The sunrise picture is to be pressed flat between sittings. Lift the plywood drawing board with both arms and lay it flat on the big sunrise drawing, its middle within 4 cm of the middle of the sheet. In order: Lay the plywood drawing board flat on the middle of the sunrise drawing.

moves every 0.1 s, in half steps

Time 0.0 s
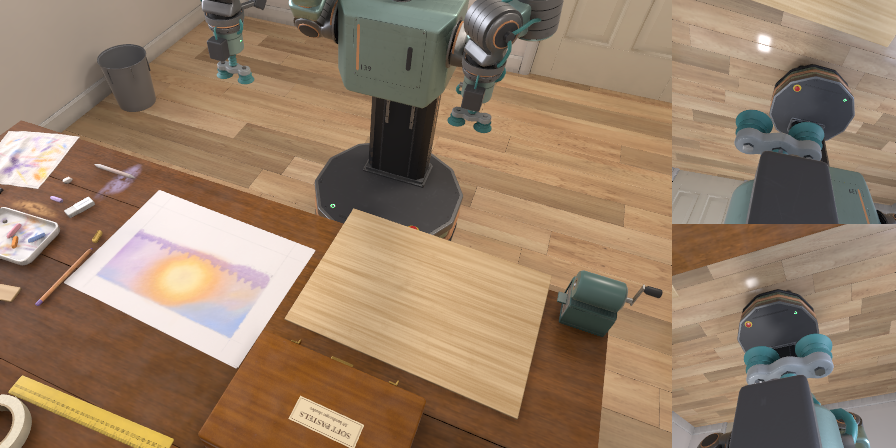C548 R446641469500600500409500541040e468603549 L556646434500600500409500541040e579599506

hold
hold
Re500494500 Le492494502
R500502500e499486502 L500502500e486488502
Re499478502 Le480482504
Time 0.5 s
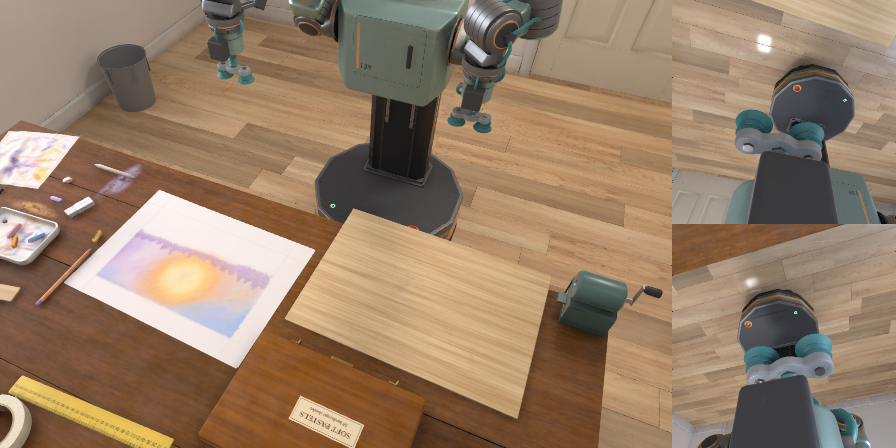C548 R446641469500600500409500541040e468602549 L556646434500600500409500541040e578598506

Re499474502 Le476478503
Re499468502 Le470476504
Re499464502 Le466472506
Re497462503 Le464470504
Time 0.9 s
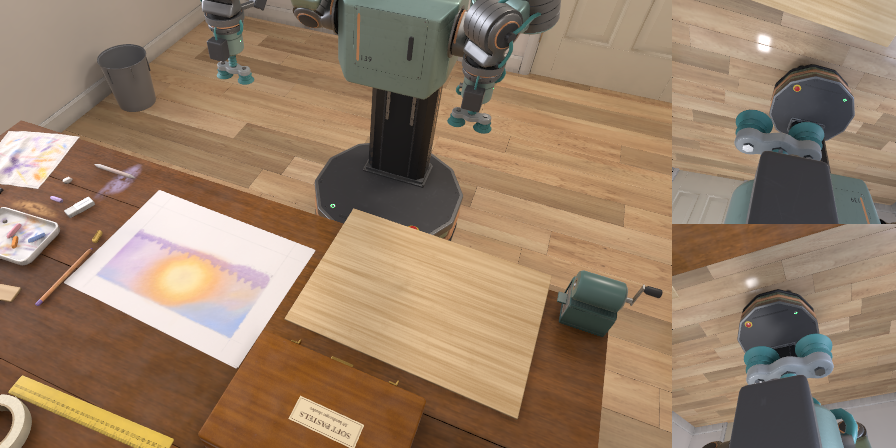C548 R446641469500600500409500541040e467596549 L556646434500600500409500541040e572592507

Re496460501 Le464470504
R501500502e496458501 Le463468502
Re496458499 Le463470502
Re495460497 Le467470501
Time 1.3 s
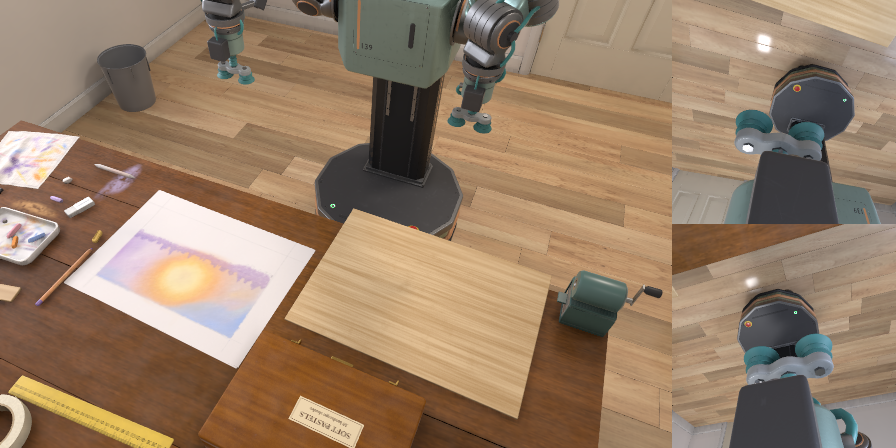C548 R446641469500600500409500541040e467587549 L556646435500600500409500541040e565586508

Re495462497 Le469472501
Re495462497 Le471472500
Re494464495 Le475474499
Re494468495 Le477478498
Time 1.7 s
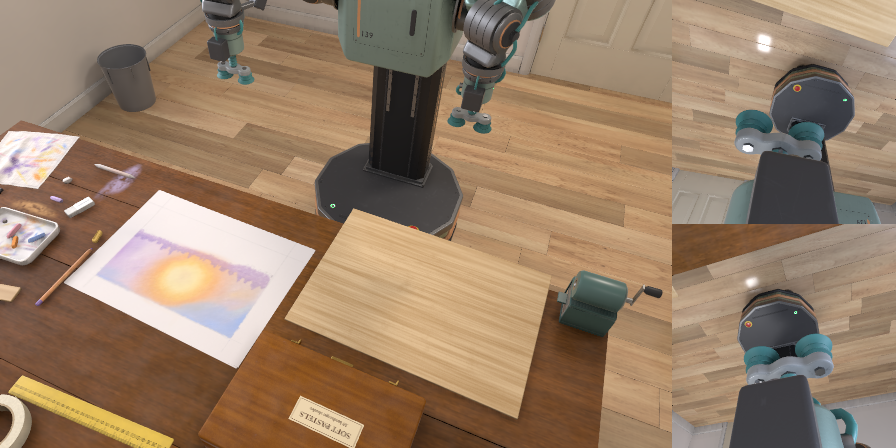C548 R446641469500600500409500541040e465579549 L556646435500600500409500541040e559580507

Re497474497 L500498500e480482497
R500498500e497478497 Le485484498
Re498484499
hold
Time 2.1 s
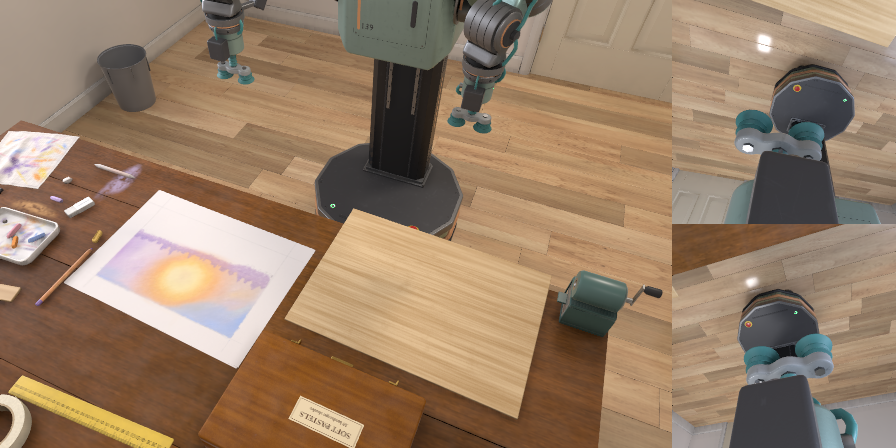C548 R446641469500600500409500541040e465574548 L556646434500600500409500541040e555577507

hold
hold
hold
hold
Re491500498
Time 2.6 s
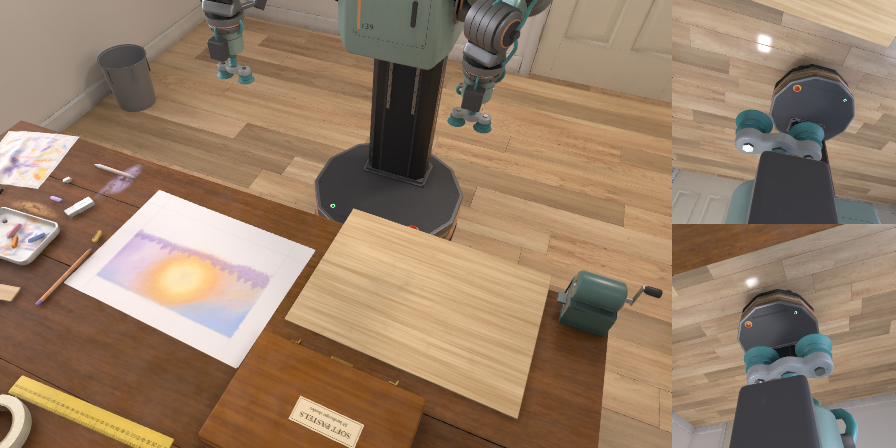C548 R446641469500600500409500541040e465574548 L556646435500600500409500541040e555576507

Re484502496
Re482508495
Re483512492
Re484514488
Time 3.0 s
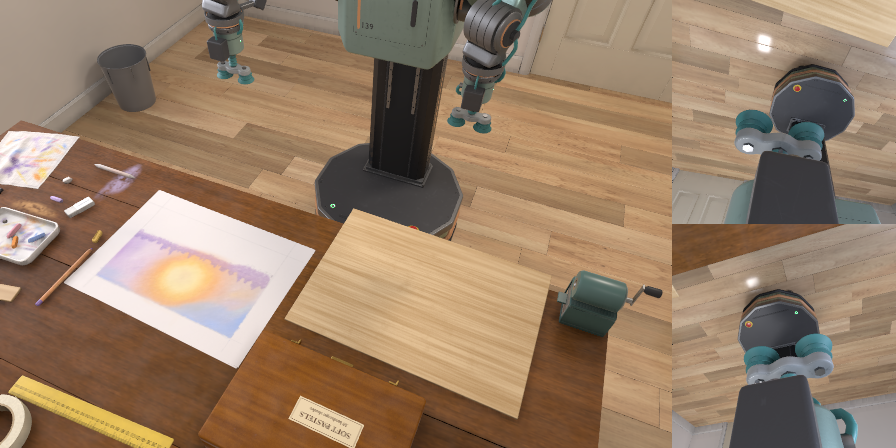C548 R446641469500600499409500541040e461575547 L556646435500600500409500541040e555576507

Re485516485
Re487520483
Re488522481
R500498500e490524478
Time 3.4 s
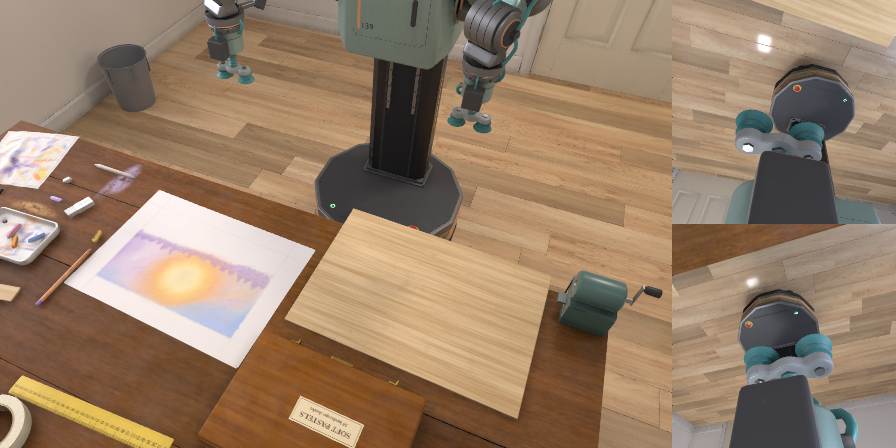C548 R446641469500600499409500541040e457579544 L556646435500600500409500541040e555576507

Re491524476
R513510496501496502500 L508508491498500501500
R534522488498490501500 L519520480
R558536477496484501500 L532534466496500501500
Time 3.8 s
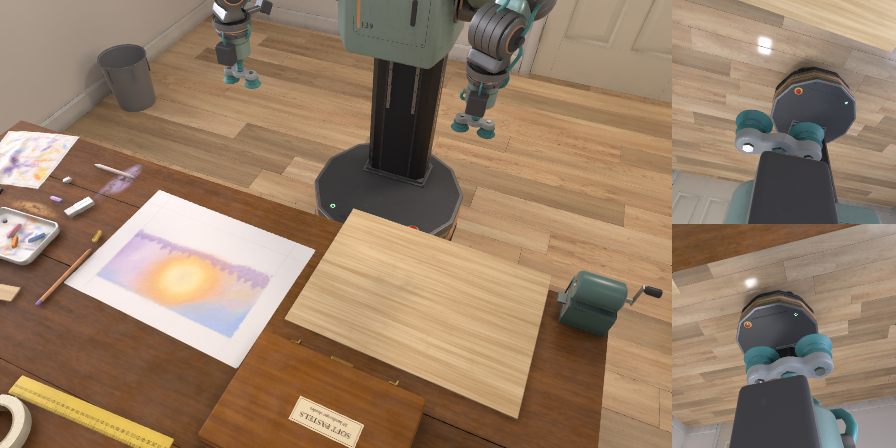C548 R450644467500600498407501536040e456583540 L558649432500600499409500541040e555577505

R574544468494480502500 L539544455495500504500
R581552464494478500500 L543552452495500504500
R581552464494478500500 L543552452492502502500
R580554467494476500500 L541552453492502502500
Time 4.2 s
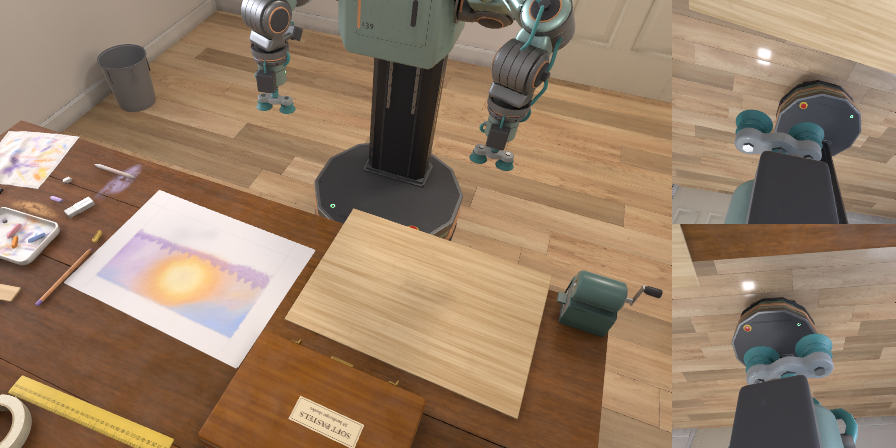C548 R465654460499600495403501523040e459587535 L566658423498600495409500541040e558583496

R578554467491476498500 L541552453492500502500
R578554467491476498500 L541552455492500502500
R578556467494476500500 L541554455492502502500
R578558467494478500500e534542465 L541556455492502502500
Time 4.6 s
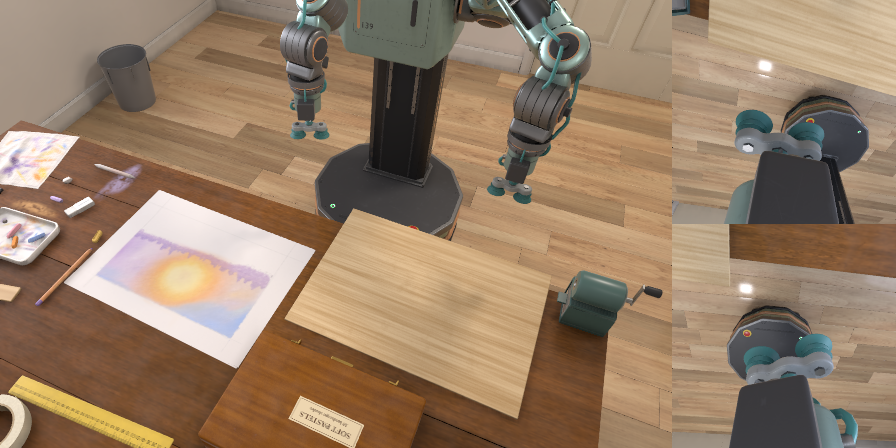C548 R484667453501599490400501503040e465594529 L576671412496599490409500543040e563590486

R578560467492478500500e532546466 L539558455495500504500
R574564468492476500500e534550467 L536560458495500504500
R573566471494476500500 L534562459492500502500
R567570472494478500500 L533562461492500502500
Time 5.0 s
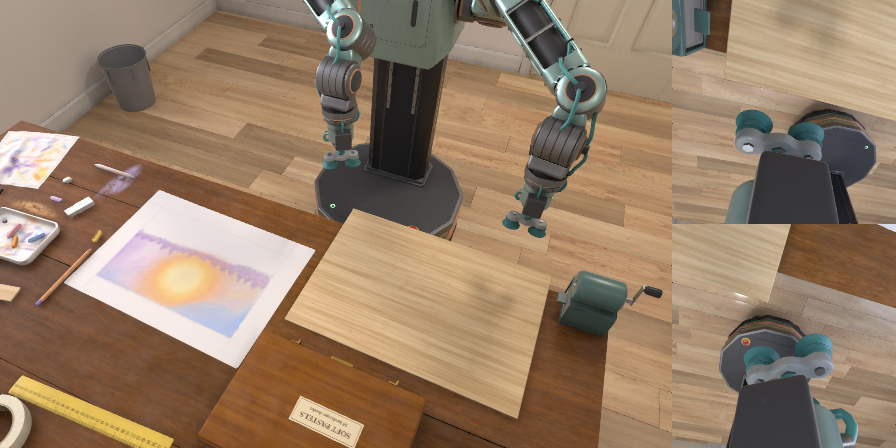C548 R500681446503599486401501486040e474604522 L584685403494599486409500542040e570600477

R563572474491478498500 L532564466492502502500
R552572479491478498500 L525564472492502502500
R541570484494480500500 L519560478494500502500
R524560489496484499500 L511548487494500502500
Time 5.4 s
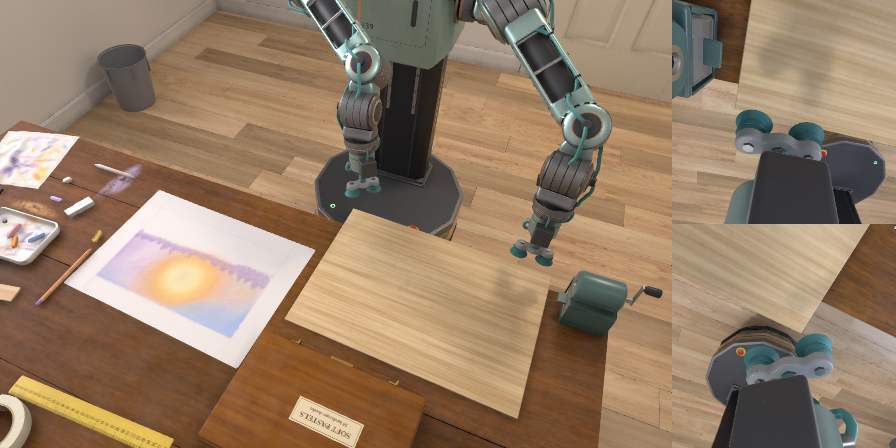C548 R510694442506598482404500472040e481615517 L589696397492598483410500543040e575610471

R513546494496490499500 L507538494
R504526499496494501500 L502520499
hold
R500500500
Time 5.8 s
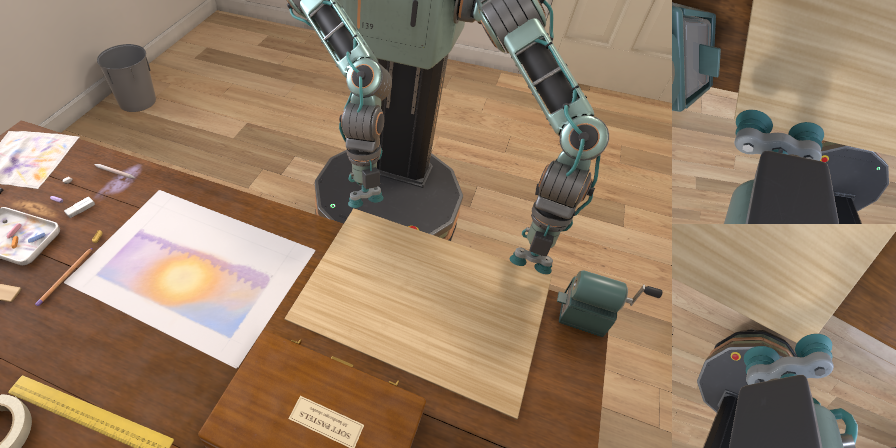C548 R512701441506598480406499467040e482619516 L589702397491598481410500543040e576613470

hold
L498500501500500500460
L498516501
L501536502
L501544502
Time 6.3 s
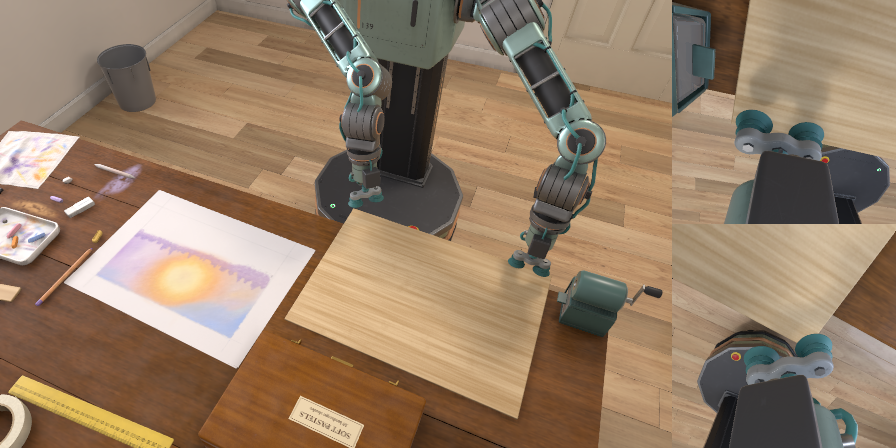C548 R512701441506598480406499467040e482619516 L589705397491598481410500543000e576615469

L500540500
L500530500
L501518502
L501508502
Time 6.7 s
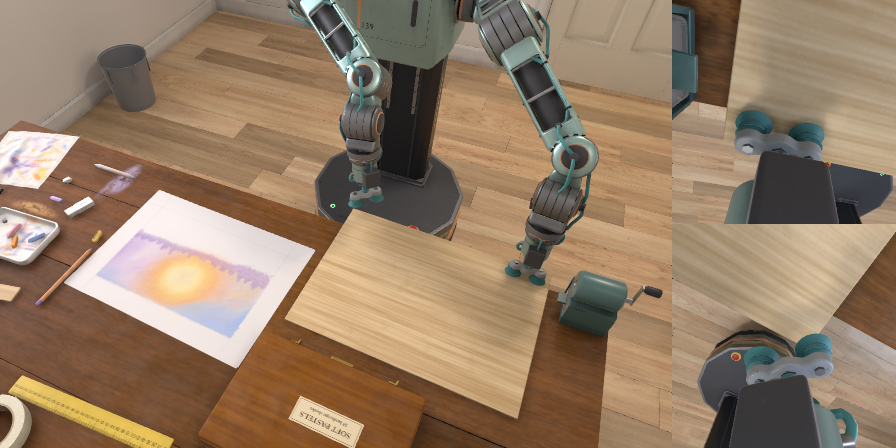C548 R512701441506598480405499467040e482619516 L589712397491598481410500543000e576619468

hold
hold
hold
hold
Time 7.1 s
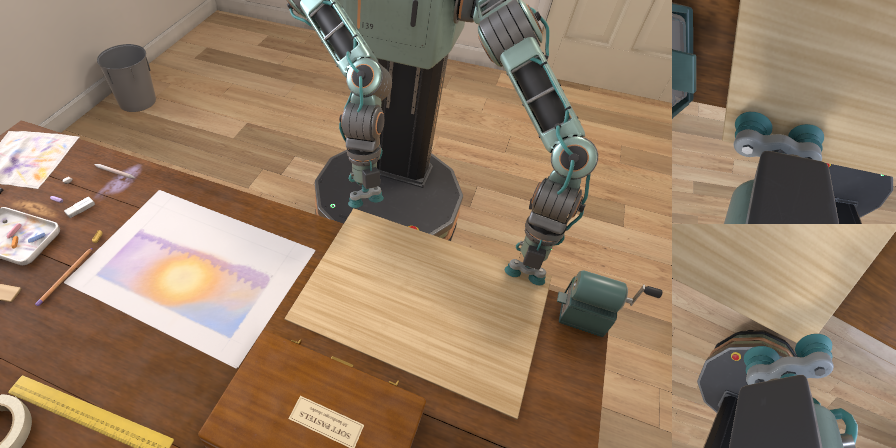C548 R512701441506598480405499467040e482619516 L589712397491598481410500543000e576620468

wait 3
L500504500
L500506500
hold
hold
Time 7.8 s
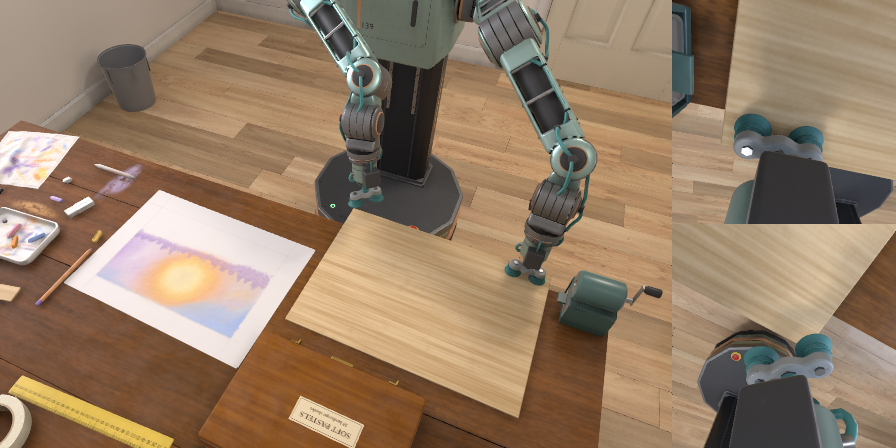C548 R512701441506598480405499467040e482619516 L589713397491598481410500543000e576620468

hold
hold
hold
R502512501 L505498517e485494504
R502524501500500500460 L509498537
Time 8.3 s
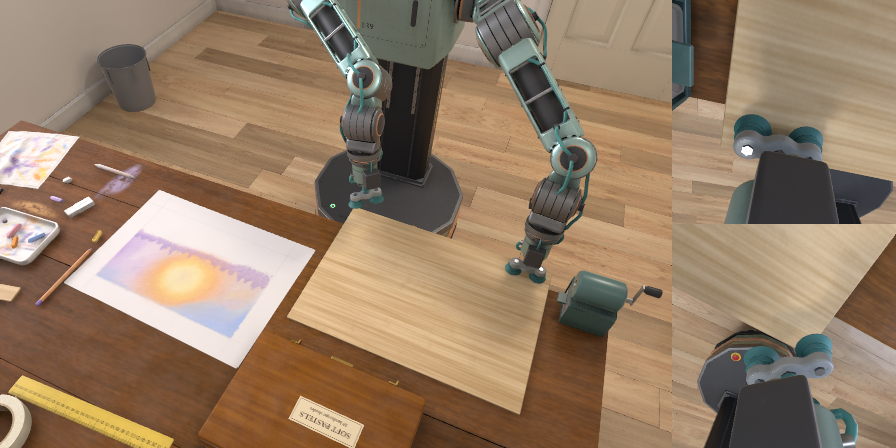C548 R512703441506598480406499467040e482619516 L590713399491598481410500543000e575620468

R502528501 L508498543
R502526501 L507498540
R504516501 L505498524
hold
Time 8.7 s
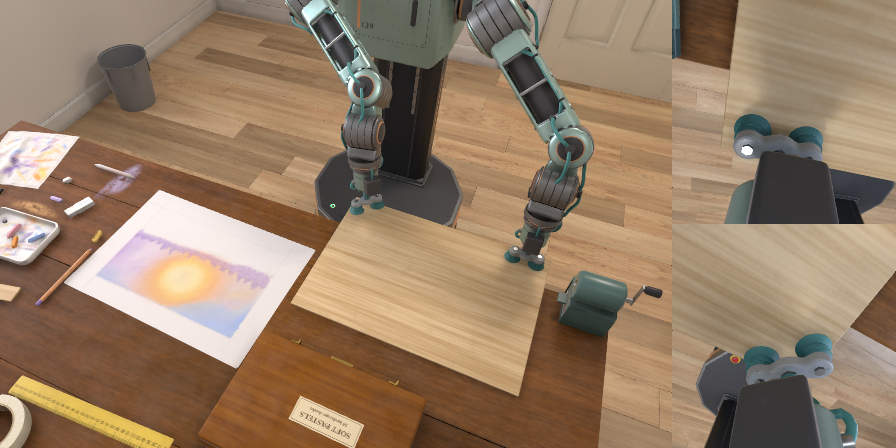C548 R512707441506598480406499467000e482622515 L591713406491598481410500543000e570616470

hold
hold
hold
hold
R498512499
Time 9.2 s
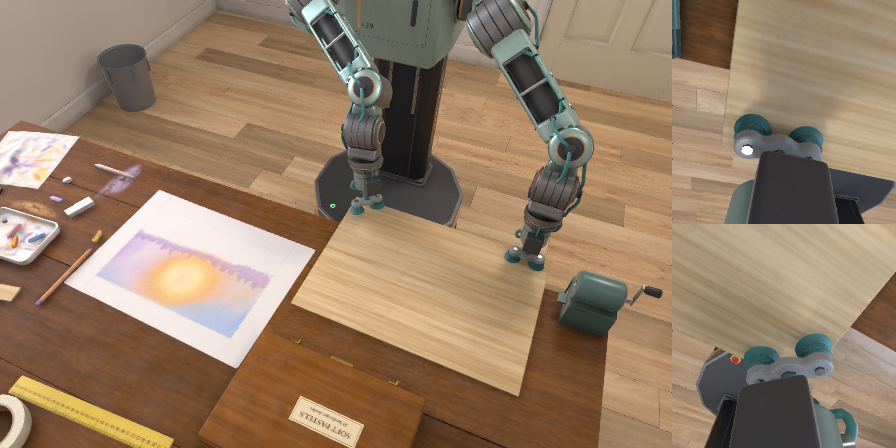C548 R513707441506598480406499467000e482622515 L591713406491598481410500543000e570616470

R498524499
R498526501
R500518500500498500500
R500510500 L501498502
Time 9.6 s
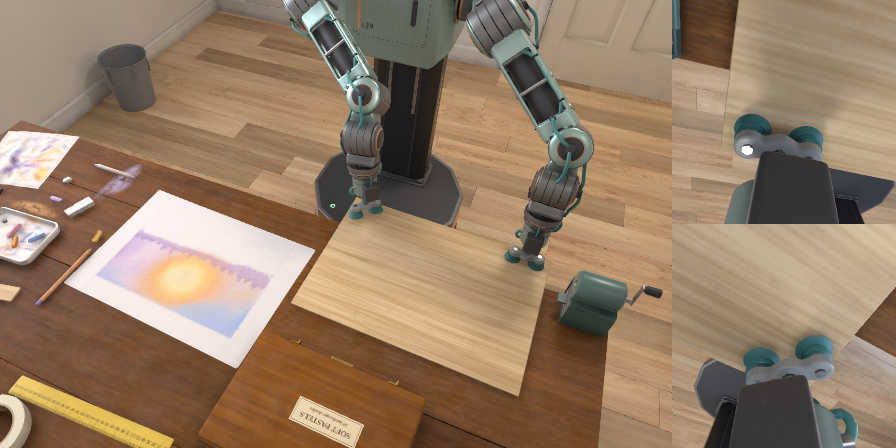C548 R512711441506598480406499467000e483625514 L591713406491598481410500543000e570616470

hold
hold
hold
hold
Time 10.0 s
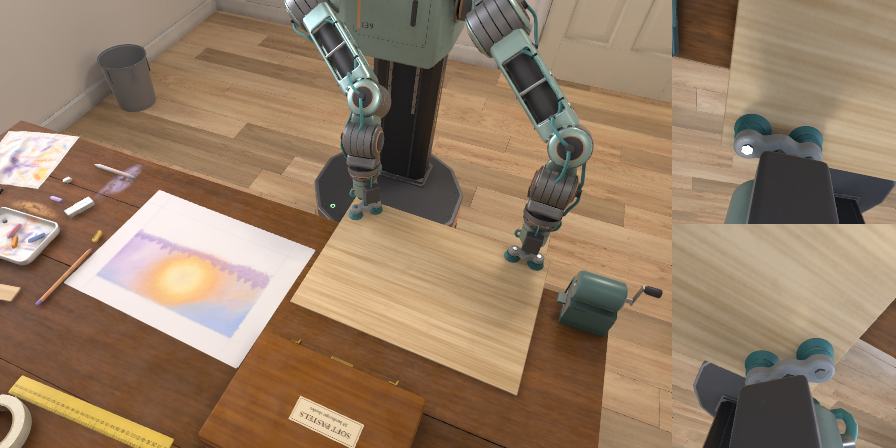C548 R512712441506598481406500467000e483626514 L591713406491598482410500543000e570616470

hold
R498500501498500499500
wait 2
R499478498 L503480497
R499452498 L503456497
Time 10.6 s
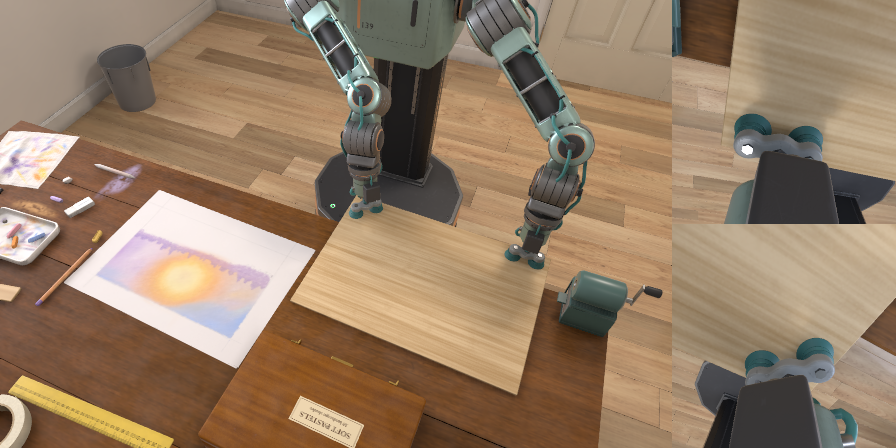C548 R512710441507598482406500467000e483625514 L591711406492598483410500544000e570615470

R498420499 L502424499
R498400501e488440516 L502404501
R498398501 L502400499
R498414499 L502416499496500501500
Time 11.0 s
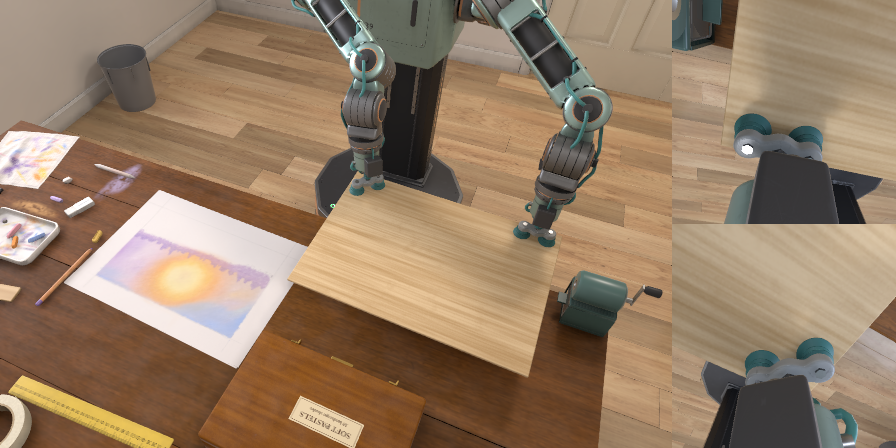C548 R512691441507598482406500467000e483615517 L591692406492598483410500544000e571604475

R497448497 L501452498
L503482497
L503498497
hold
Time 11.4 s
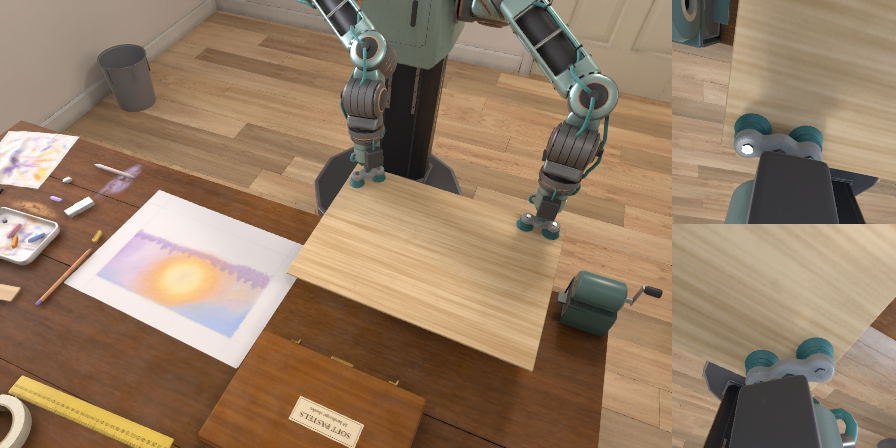C548 R512687441507598482406500467000e484612518 L591688406492598483410500543000e571601476

R494496500 L498498501
R474494503 L478496502
R447494505 L452496506
R419494507 L423494508e448496521
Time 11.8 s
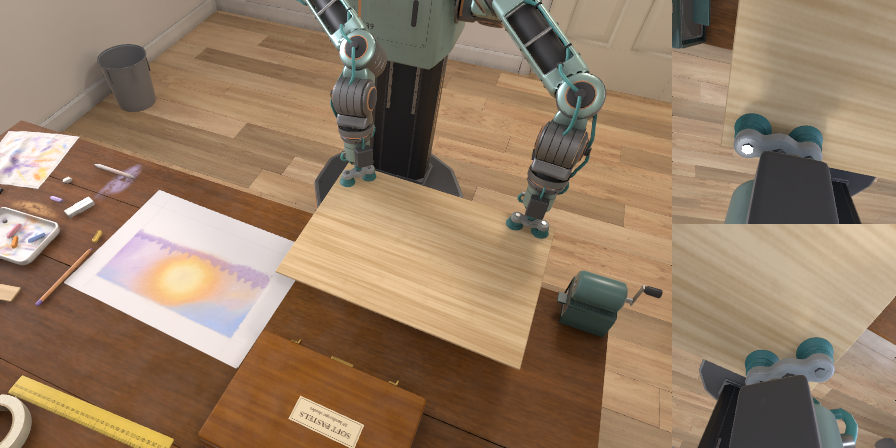C548 R505687442507598482406500467000e479610519 L584688407492598483410500543000e568600478

R401494510 L405494511e439498526
R393494512 L398494513
R395492511 L399494512
R395492511 L399494510
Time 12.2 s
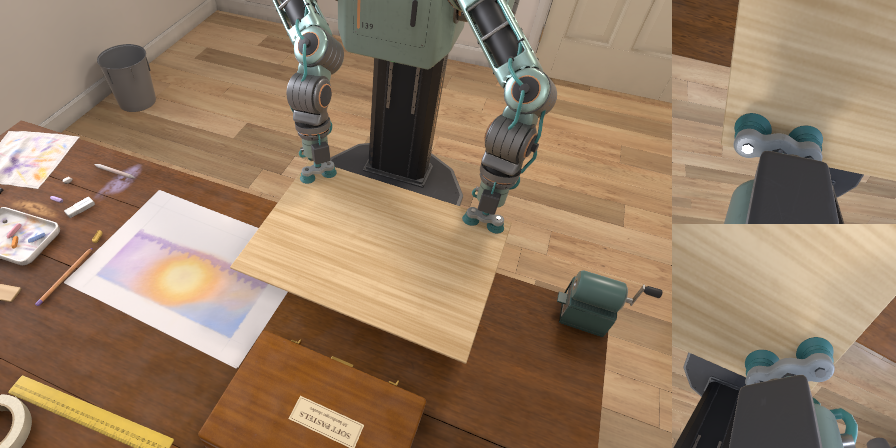C548 R484686444507598482406501466000e464606522 L563687410492598483410500543000e556600483

R393494512 L399494510
R393494512e428494525 L397496511494500502500
R395494511496500501500 L399494512
R393494512 L399494512
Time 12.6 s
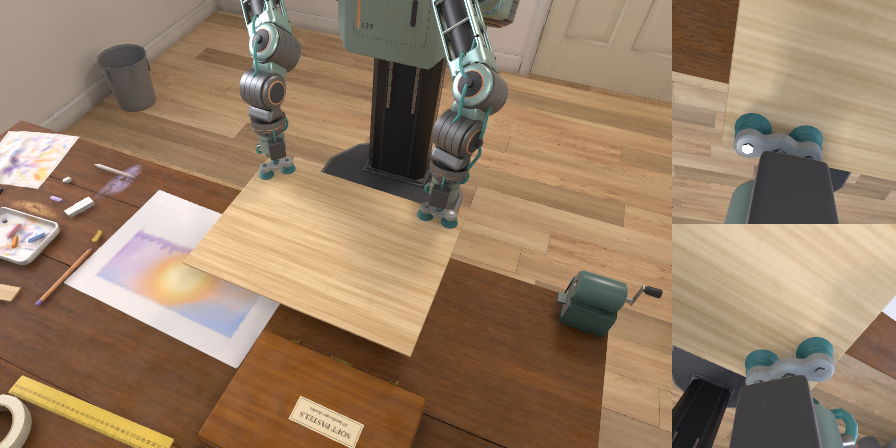C548 R462685447507598482406501466000e451605526 L541686412492598482409501542000e547600489

R395494511 L401494510
R393494512496500501500 L399496510e482496518
R395494511 L399496510e489494513
R395494511 L401494510e482506511
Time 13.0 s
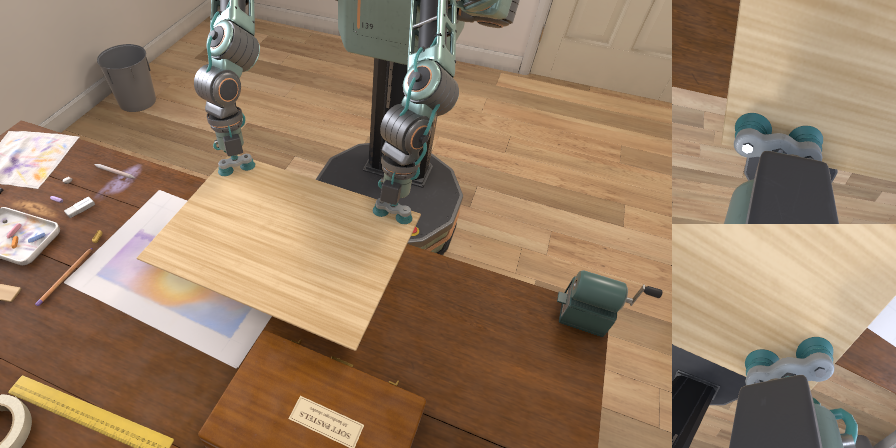C548 R440685449507598482406500466000e442606530 L519686415493598482409501542000e542601492

R393494512 L399492510
R395494511 L399494510497500505500
R395494511 L401494510
R395494511 L401494510
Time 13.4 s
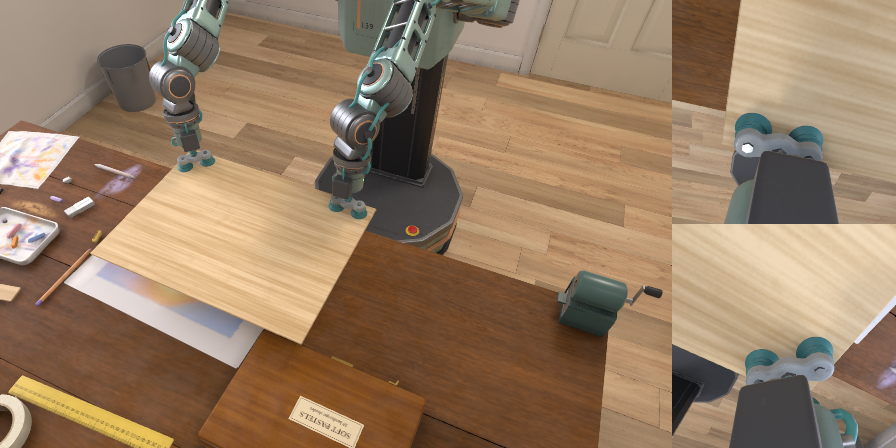C548 R418684451507598482406501465000e436608532 L497685418493598482409502542000e538607492

R393496512 L399496510
R393502512494500502500 L398500508
R399512510 L404512507
R424538503 L429538500
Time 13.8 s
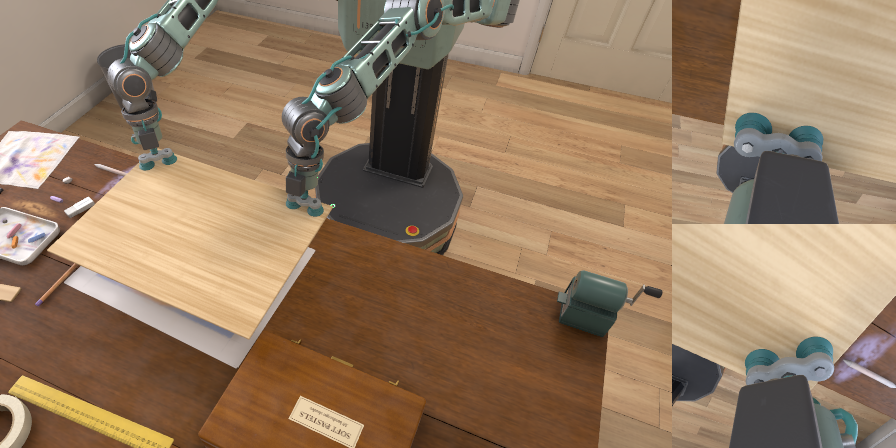C548 R399685454507598482406500465000e431616532 L479686420494598481409502542000e534620489

R453564497 L459562493
R479578492 L483576486
R491578490 L496576485
R498564492 L502562487
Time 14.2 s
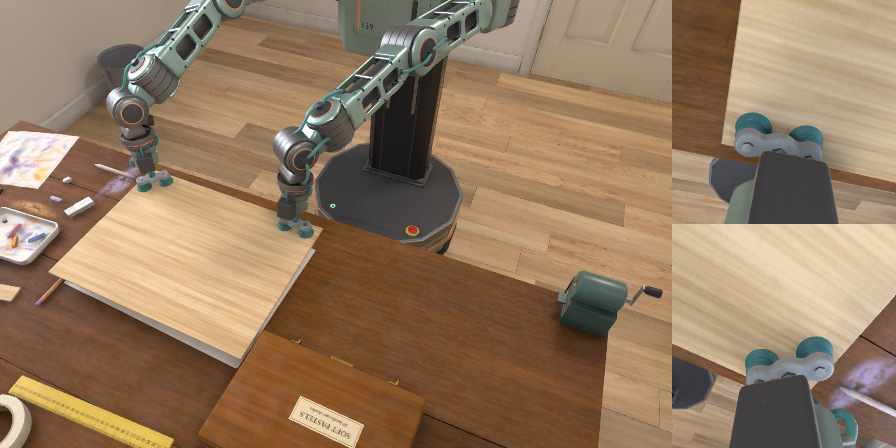C548 R394701452507598482406500465000e430630529 L473703419493598482409502542000e533638486

R498548494e497538497 L504546491
R497524497 L502524491
R496508499
L500496494497500505500
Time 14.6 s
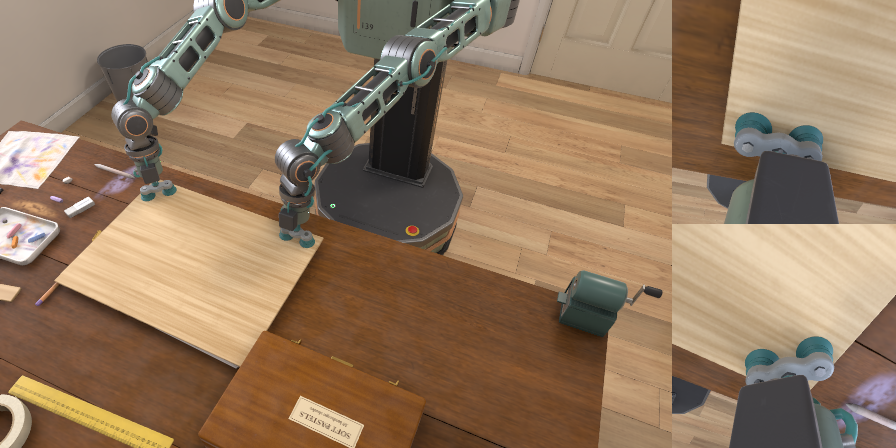C548 R394706452507598482406500465000e431635528 L474708418493598481409501542000e533644486

hold
hold
R499504496 L504502493
R502510493 L506508492
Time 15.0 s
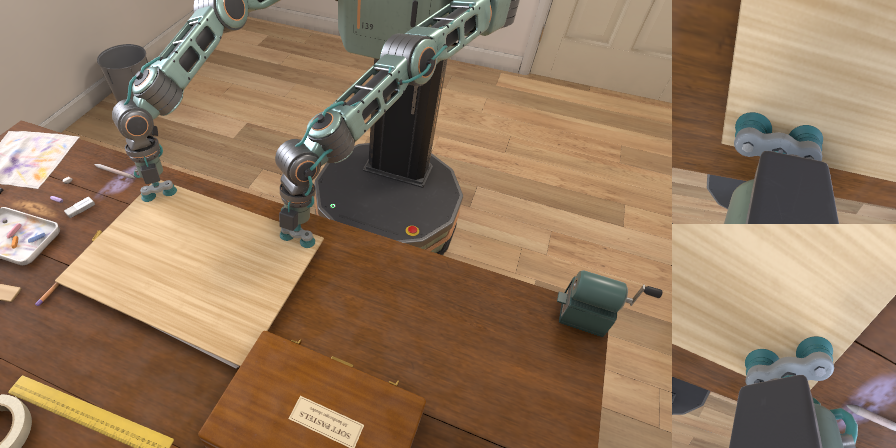C548 R395707451507598481406500465000e431636528 L474708418493598481409501542000e533643486

R502516493 L506514492
R499518496 L502518493497500505500
R497516497 L500514494
R497510497 L498508494
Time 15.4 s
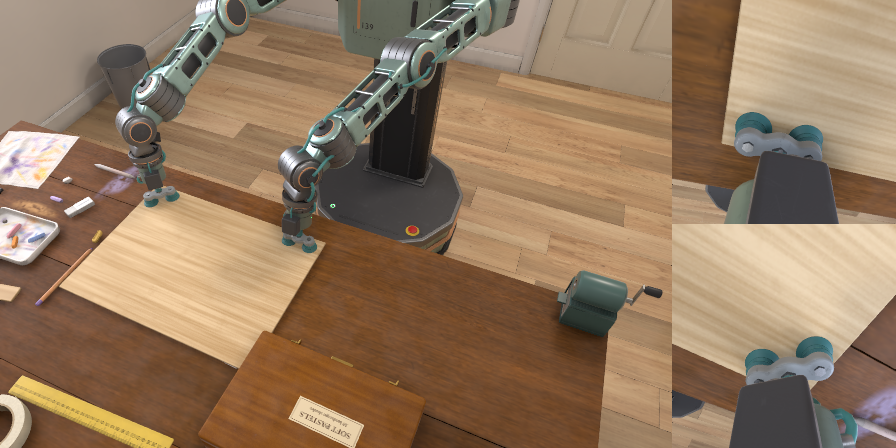C548 R395710451507598481407500464000e431638527 L474712418493598481409501541000e533645486

R498504499
hold
hold
R498500499498500499530 L499500496499500504530
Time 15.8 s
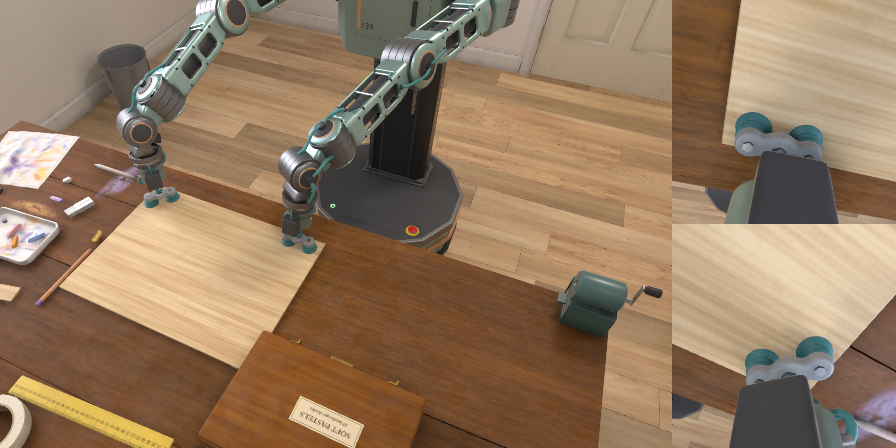C548 R395711451506598481406499465000e431639527 L474712418493598480409501541000e533645486

hold
hold
hold
L499500498
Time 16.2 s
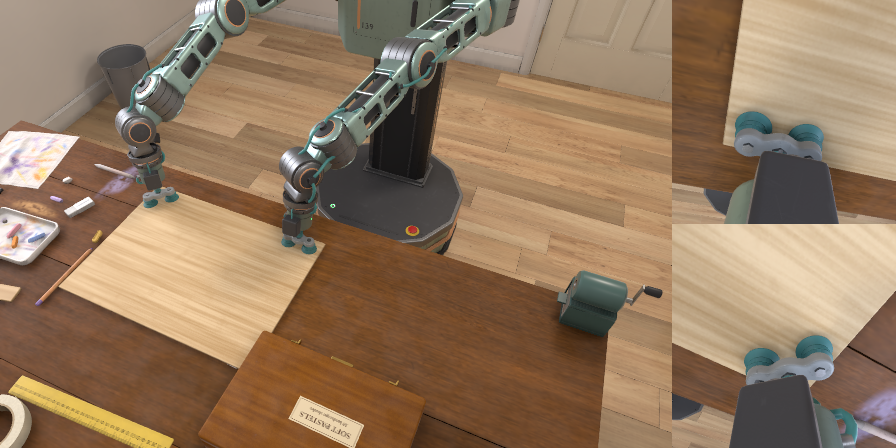C548 R395711451507598480407499465040e431639528 L474712418492598480409501541040e534645486

hold
hold
Le499492504
Le493484504
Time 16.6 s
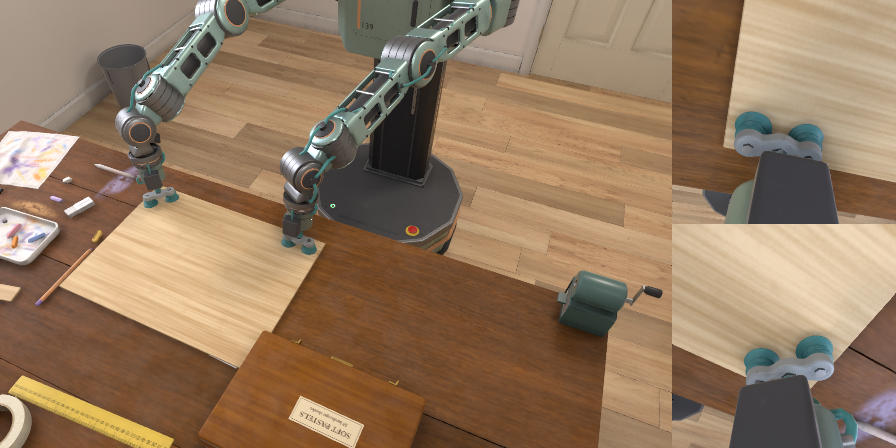C548 R395711451507598480407499465040e431639528 L474712417491598480409500541040e533644486

Le490480507
L499500502
hold
Re500502500 Le493510506
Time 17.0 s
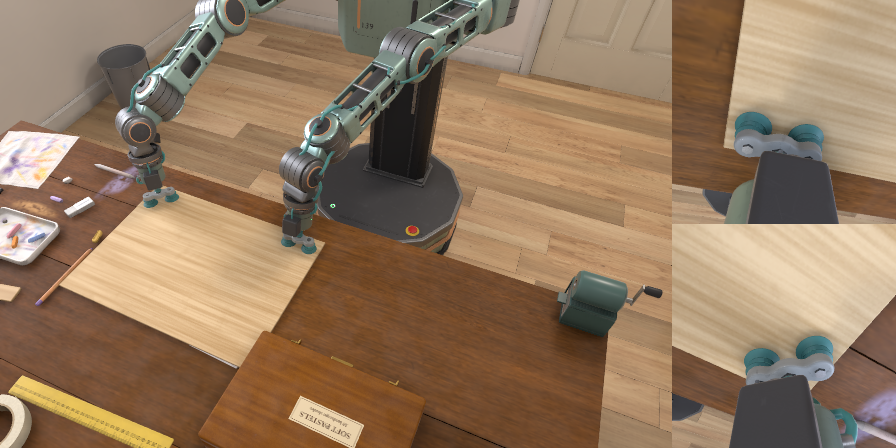C548 R395711451507598480407499465040e431639528 L474712417491597480409500541040e532641487

Le491524507
Le488536510
R500492500 L501494502
R500478500 L501480502
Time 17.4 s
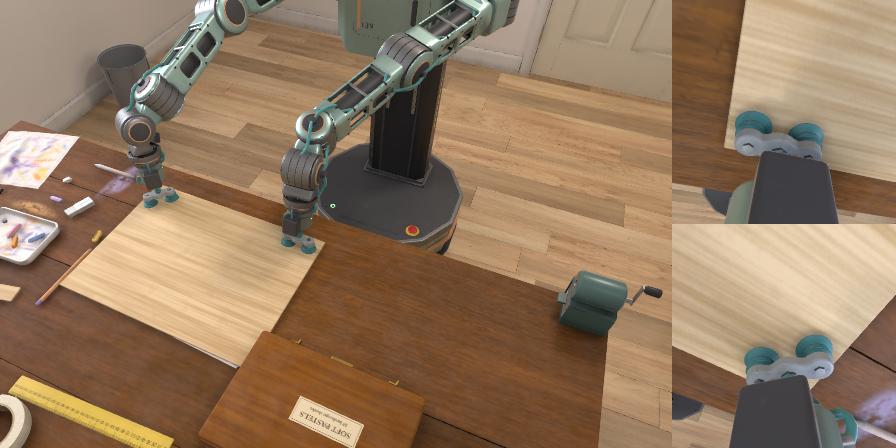C548 R395710451507598480407500465040e431638528 L474711417491598480409500541040e531646488

R501454504 L503454503
R505428509 L507430510
R515412523 L516412520
R524408541 L531408535
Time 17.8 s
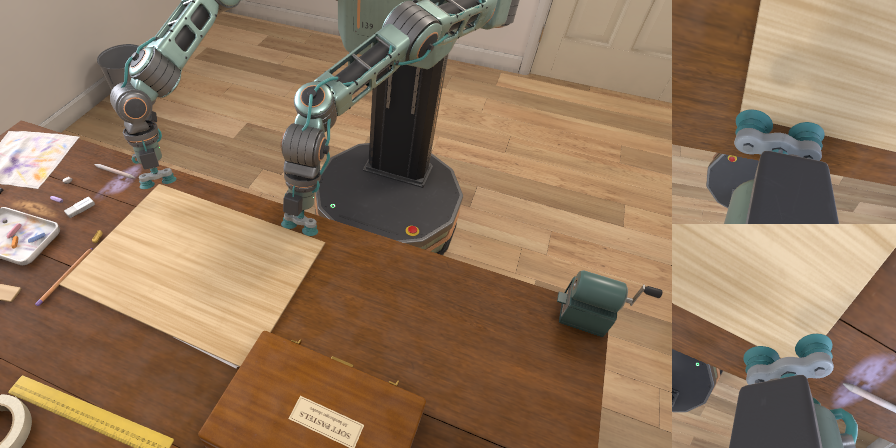C548 R396695454507598479406499465040e429625531 L477697420491597479409500541040e533629488

R529418550 L538418545e548378499
R528436548 L538434545502502499500
R523460535 L526460532
L512482513
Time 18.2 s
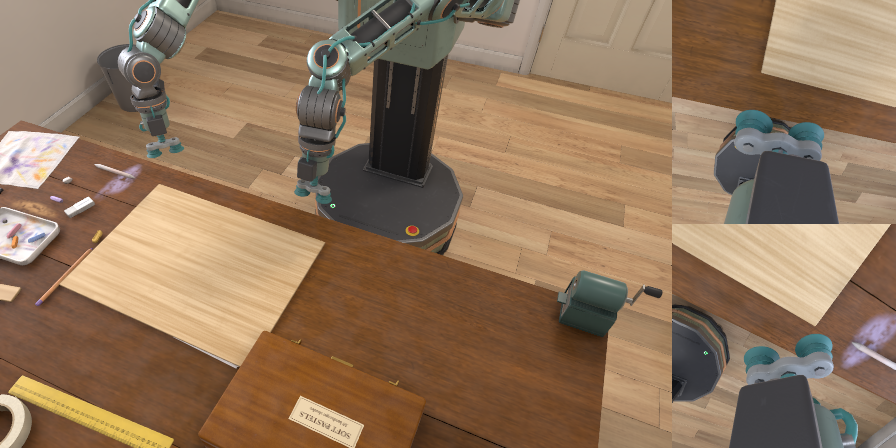C548 R402683463507598479406499465040e425607542 L483684428490597480409500542040e543607488

hold
hold
R500500500 L500502500
hold
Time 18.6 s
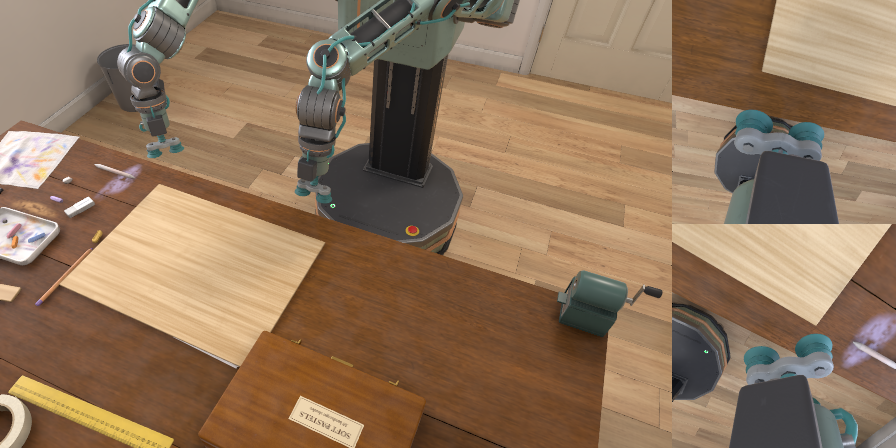C548 R401683463507598480406499465040e425606542 L483685428491598480409500542040e543607488

hold
R501498502 L502500501
hold
hold
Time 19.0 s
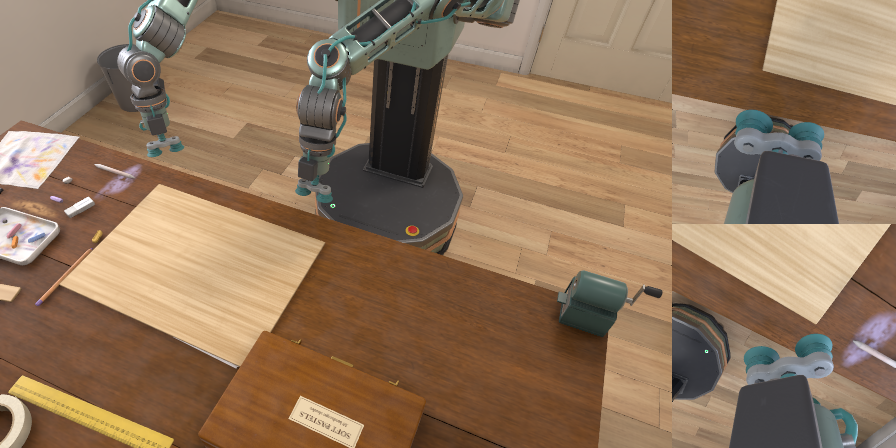C548 R402683463507598480406499465040e425606542 L484684428491598480409500542040e543606488

hold
hold
hold
hold
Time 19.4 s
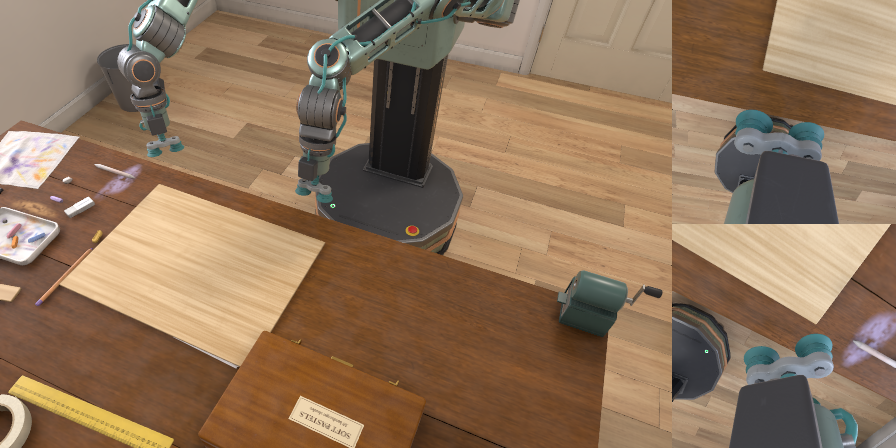C548 R401683463507598480406499465040e425606542 L484684428491598480409500542040e543606488

hold
L500500500
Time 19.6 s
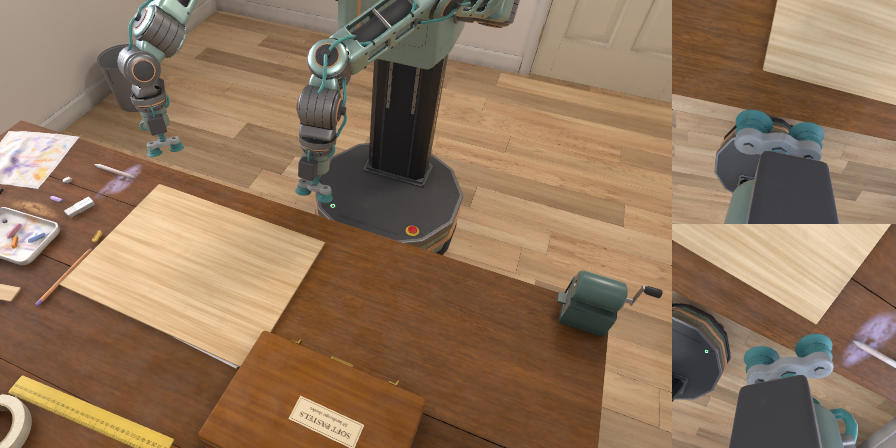C548 R402683463507598480406499465040e425606542 L484684428491598480409500542040e543606488

done
